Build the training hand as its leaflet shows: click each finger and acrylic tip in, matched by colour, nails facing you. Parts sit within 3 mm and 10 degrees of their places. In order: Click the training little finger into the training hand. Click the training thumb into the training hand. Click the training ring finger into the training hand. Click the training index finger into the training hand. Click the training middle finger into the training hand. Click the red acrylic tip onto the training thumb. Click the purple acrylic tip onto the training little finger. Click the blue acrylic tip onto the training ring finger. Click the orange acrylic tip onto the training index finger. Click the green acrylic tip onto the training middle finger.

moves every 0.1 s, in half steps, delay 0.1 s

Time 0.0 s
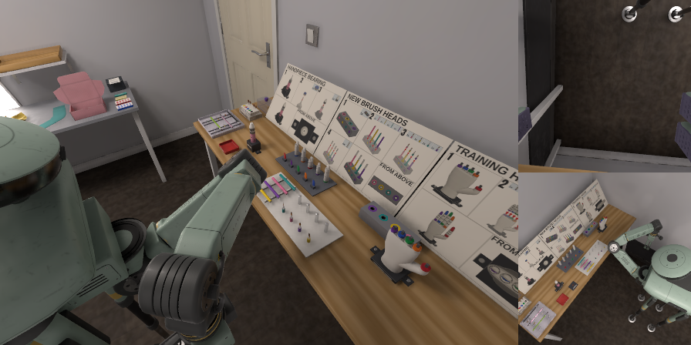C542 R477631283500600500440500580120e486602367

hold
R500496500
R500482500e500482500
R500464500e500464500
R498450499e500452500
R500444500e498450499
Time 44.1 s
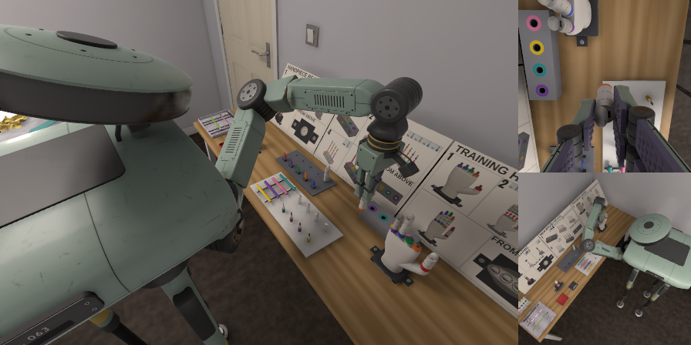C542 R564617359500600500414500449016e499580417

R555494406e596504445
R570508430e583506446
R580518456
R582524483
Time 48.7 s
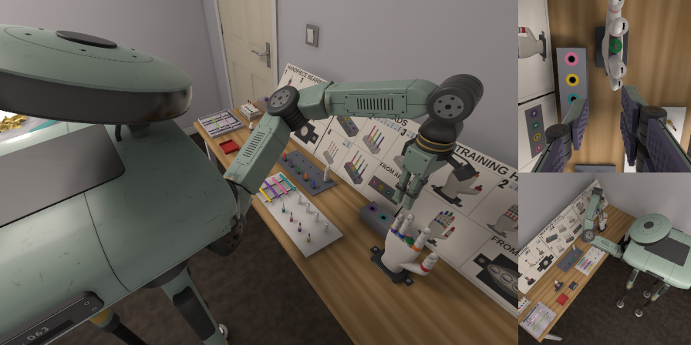C542 R584616358501600500414500449030e517583408

R461534602
R461536602
R461536602
R462536600
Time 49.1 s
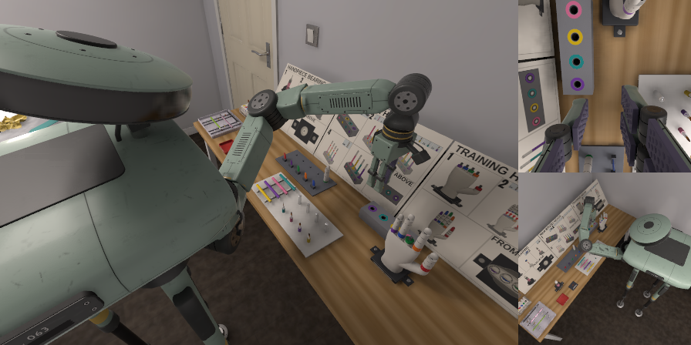C542 R576623379501600500414500449030e503589420

R460536603e422510528
R461536602e423504521
R461534602e428514520
R462536600e440528519
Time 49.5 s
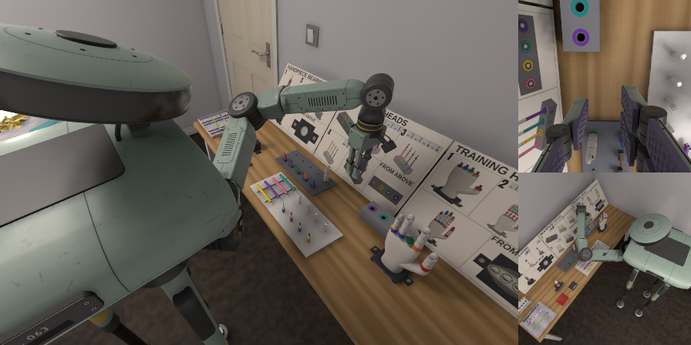C542 R568631401500600500414500449030e487593426

R462536600e439510510
R462534597500502500500e439496503
R462532597
R466536585
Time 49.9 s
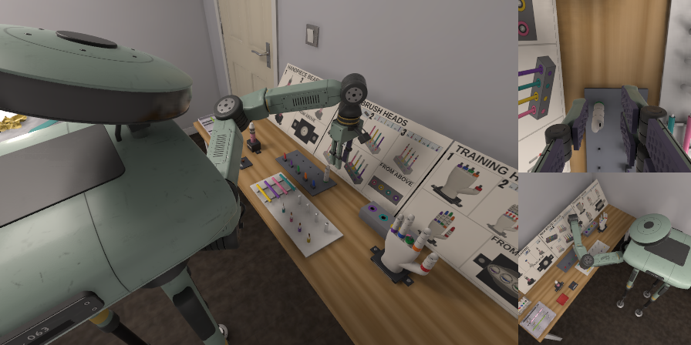C542 R561638421500600499413500450030e474596429

R473540570
R483538545
R492532519
R499524504
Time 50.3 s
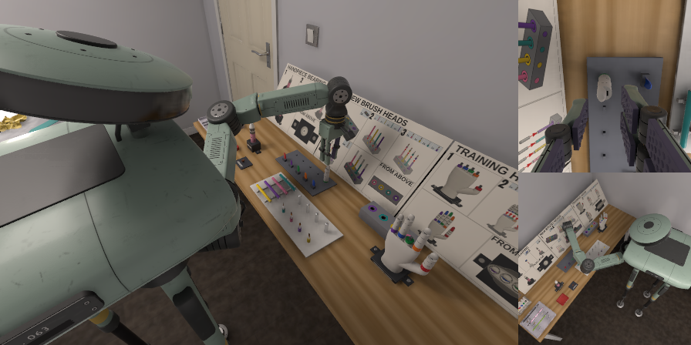C542 R556646434500600499413500450030e467601431

hold
R500502500
hold
hold
R500522500
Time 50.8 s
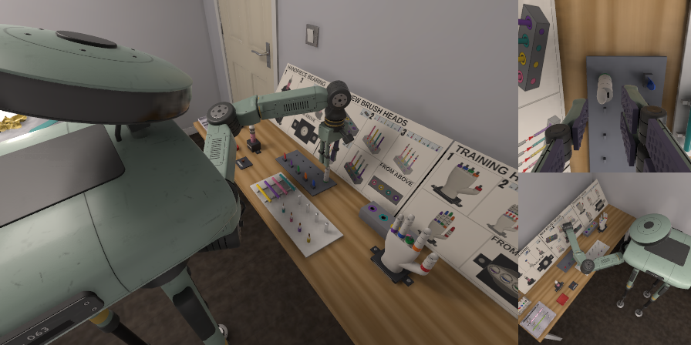C542 R556648434500600500413500450030e467602431

R500542500
R500550500
R501538498
R500522500
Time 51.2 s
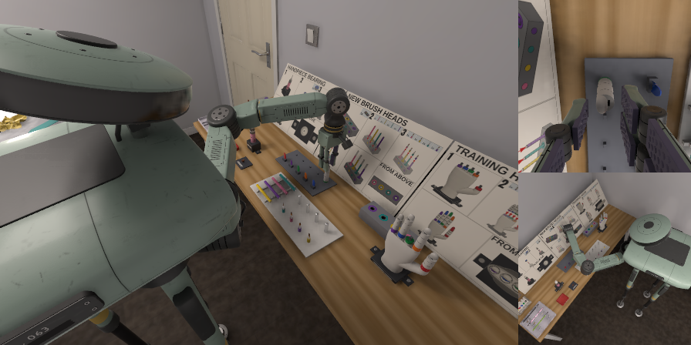C542 R556655434500600500413500450030e466605432

hold
hold
R500500500500500500486
hold
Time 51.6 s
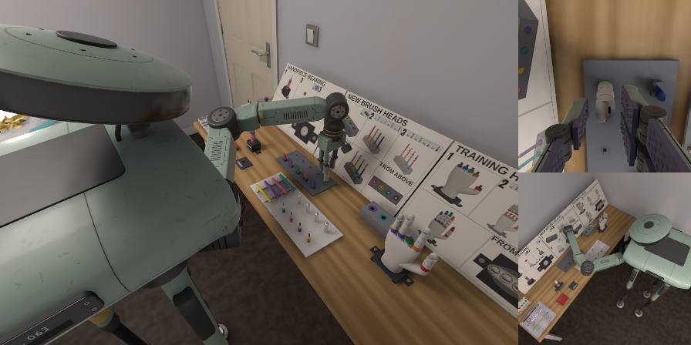C542 R556658434500600500413500450030e466607432

hold
hold
hold
hold
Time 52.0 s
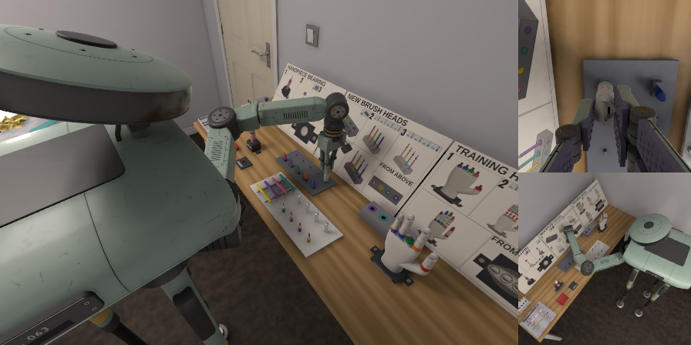C542 R556658434500600500413500450017e466607432

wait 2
R500480500
R500458497
R502436484
R506428469500500500491
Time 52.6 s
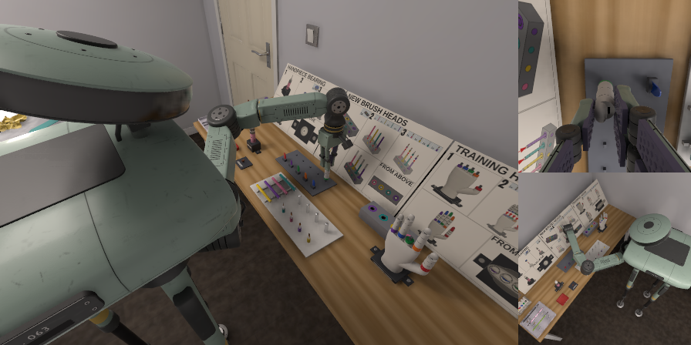C542 R556652434500600500413500450017e466605432

R512436439500500500491
R517450410500500500491
R521462392
R523466389
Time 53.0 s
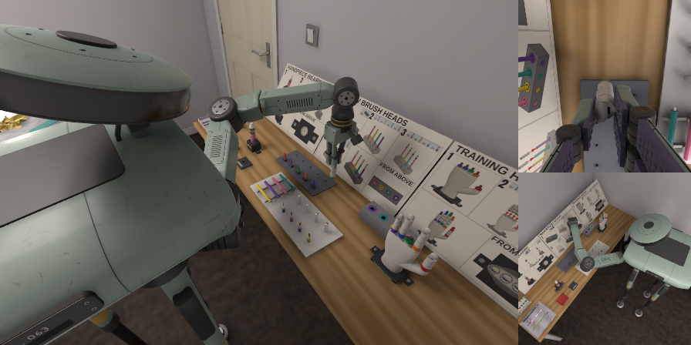C542 R559640419501600501413501450017e469597430

R522470390
R522470388499498502500
R523468386
R522468388
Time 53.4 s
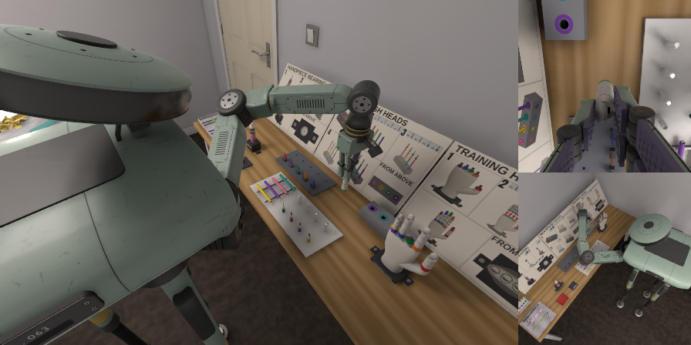C542 R563633396500600501414500449016e478590427

R522470390
R522468388e570482476
R522468390e577496476
R522468388e579488468
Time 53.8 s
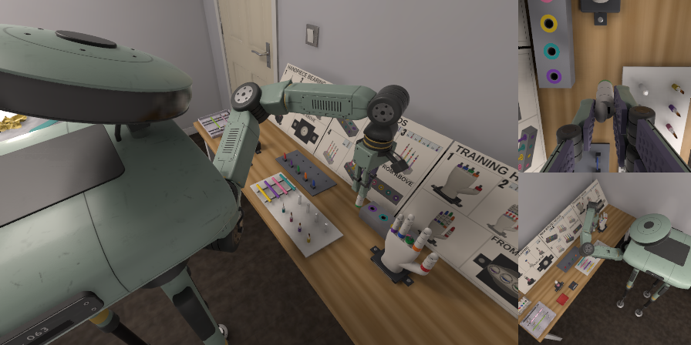C542 R567627373500600501414500449016e491584421

R522470388e582488460
R522470390e584496457
R522472393e577490451
R525472406e563478445
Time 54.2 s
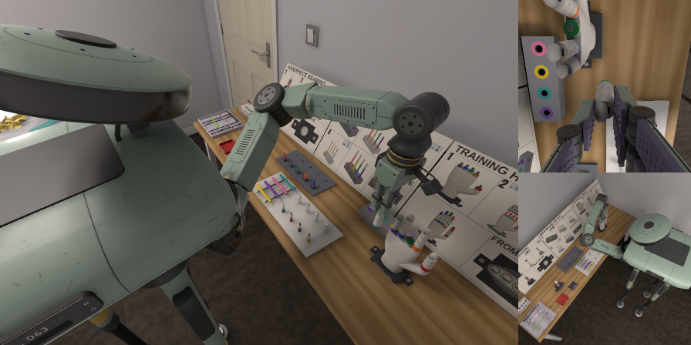C542 R572620350500600500414500449016e508582413

R535478436
R549486467
R560496501
R560502521
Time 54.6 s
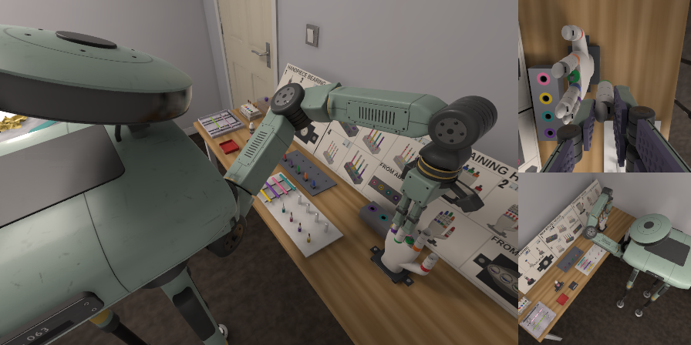C542 R580616339499600500414499449016e520579403

R547504527
R532502520
R515500509
R505500504
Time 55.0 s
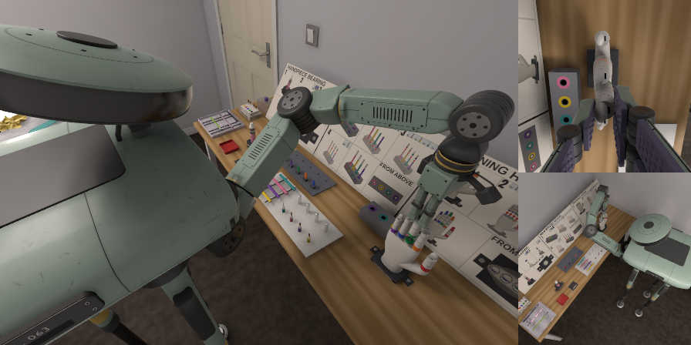C542 R589617343499600500414499449016e524580401

hold
hold
R500510500
R500518500500502500500
R502520501
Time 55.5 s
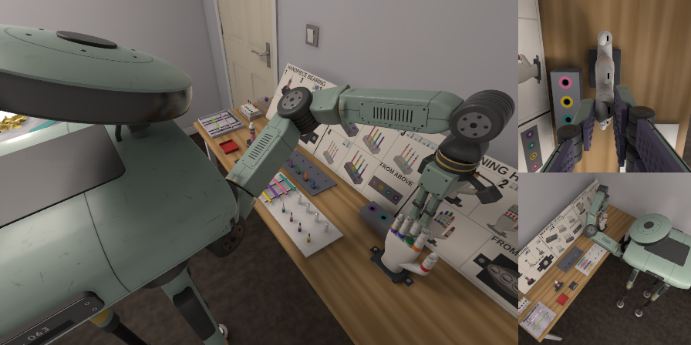C542 R589617343500600500414500449016e524581401

R502516501
R500518500
R498520499
R500520500
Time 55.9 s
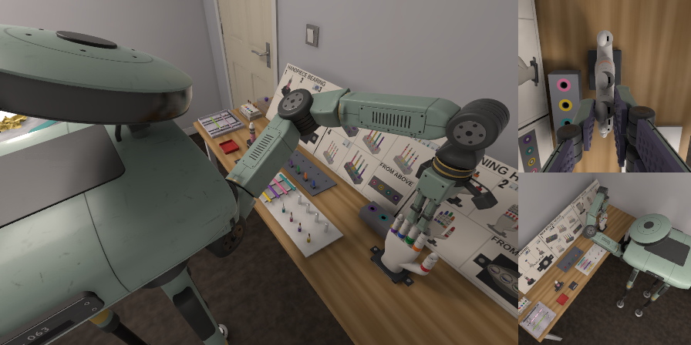C542 R589621343500600500413500450016e524582402

R500516500
R500518500
R502520501
hold
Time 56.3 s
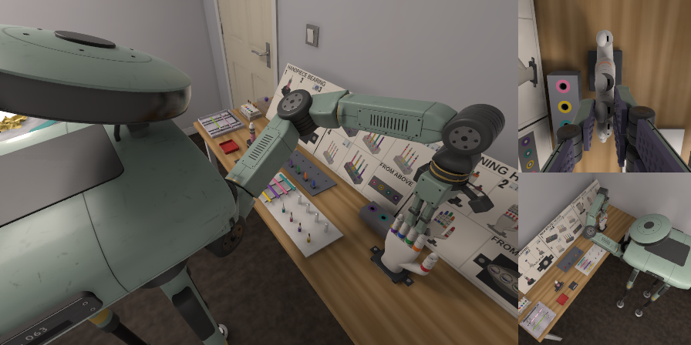C542 R589623343500600500413500450016e524583402

hold
R502506501
R502496501
R500494500500500500500
hold
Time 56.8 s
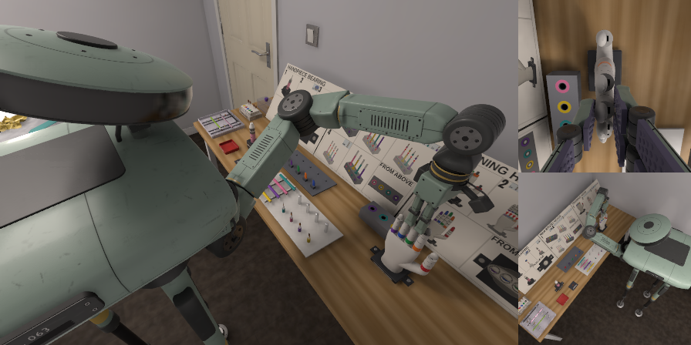C542 R589623343500600500413500450016e524583402

hold
R500494500500500500514
hold
hold
hold
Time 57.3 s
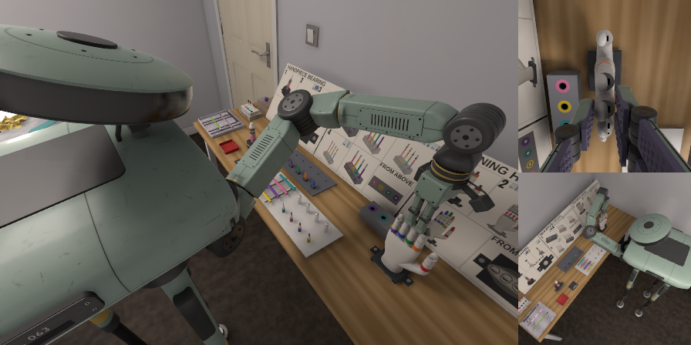C542 R589622343500600500413500450022e524583402

hold
hold
R500490500
R502474501
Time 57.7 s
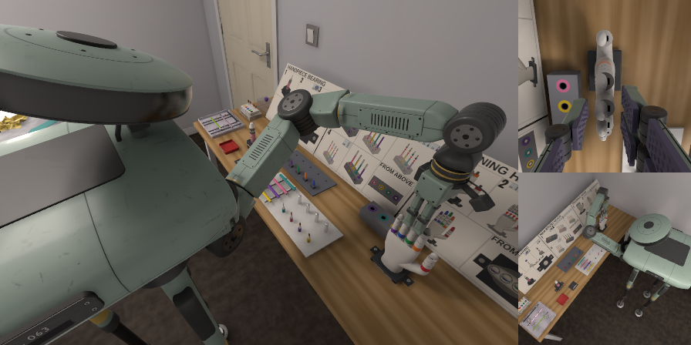C542 R589622343500600500413500450030e524583402

R498460506
R494458518
R484470540
R473488567
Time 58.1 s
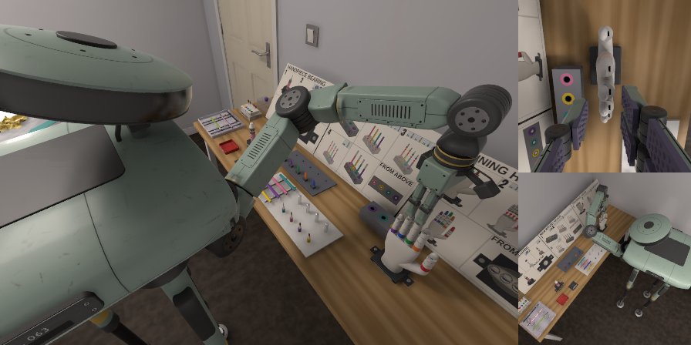C542 R588614346500600500413500450030e523580401

R462506587500500500486
R453518596
R446528598
R443530595
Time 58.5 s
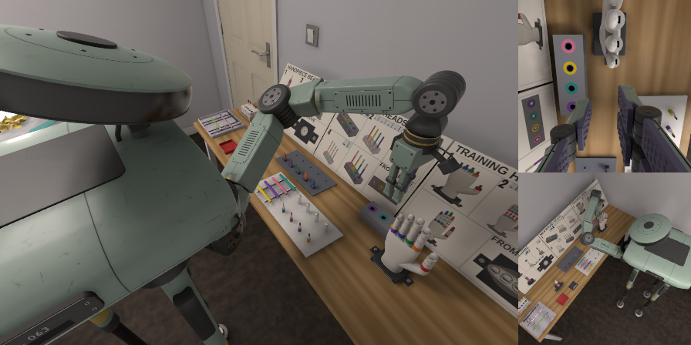C542 R580616363501600500413500450020e511582412

R443534595
R443534595
R445532594
R443532595e411520529
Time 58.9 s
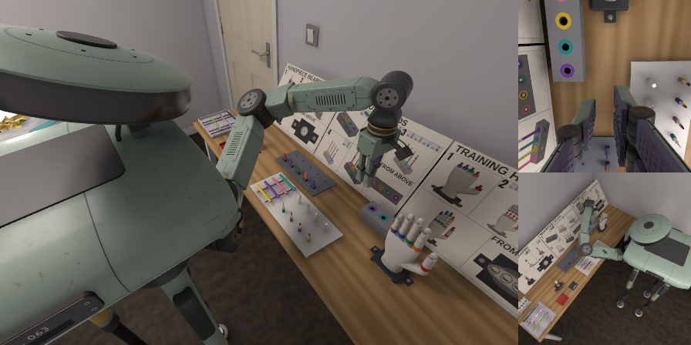C542 R568623383501600500413500450016e495589423

R443534595e404506519
R441534596e406512516
R443532593e416522513
R443534595e414506504
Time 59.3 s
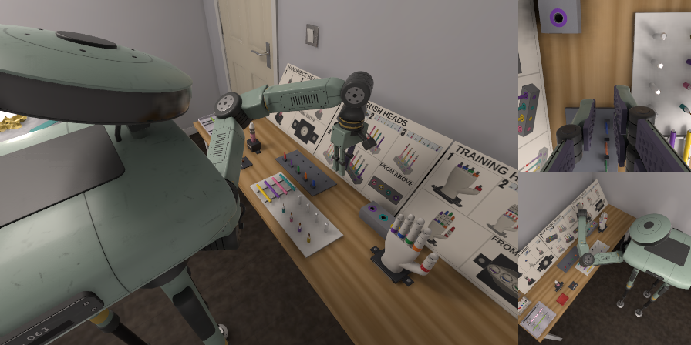C542 R557630403500600500413500450016e476593428

R443534595e418504497
R443532595
R443532595
R443534595e436504491
